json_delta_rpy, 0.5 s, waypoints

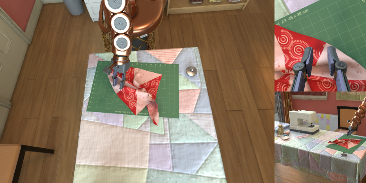R 538 -17 73, 44 -22 -87, -48 -87 -2, 25. Camera 890 116 759, -41 -6 -91, 2 100 -7

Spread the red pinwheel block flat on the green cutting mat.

{"arm": {"position": {"x": 85.9, "y": 61.8, "z": -9.6}, "rotation": {"roll": -6.7, "pitch": -9.3, "yaw": 19.4}, "grip": 0.23}}
